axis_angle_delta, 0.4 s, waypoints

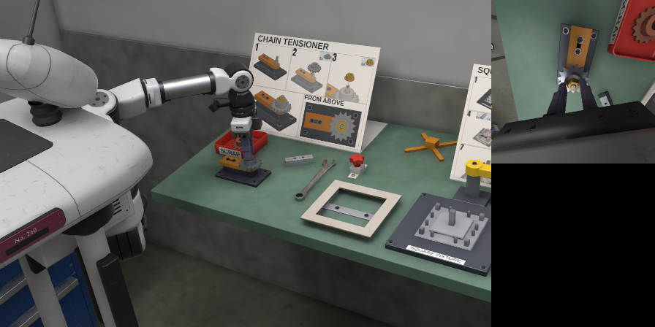R 769 138 83, 1 0 -100, 85 53 1, 25. Base. Camera -322 -1034 1000, 58 63 -51, 68 -72 -12

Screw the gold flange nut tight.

position: 0.0 -0.1 0.0; rotation: 0.05 0.01 -1.00 4.8; gripper: 0.0
base: 0.0 0.0 0.0
